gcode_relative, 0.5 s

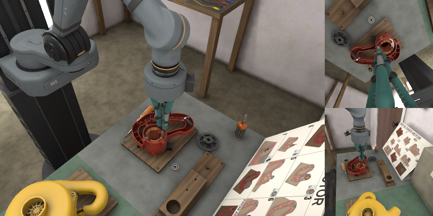R 543 86 121, -1 0 -100, 8 -100 0, 6. Camera 825 -267 670, -43 53 -73, 77 64 2

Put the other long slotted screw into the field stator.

G91 G1 X0.4 Y-0.1 Z-3.0 A0.0 B0.0 C0.0 S0.1
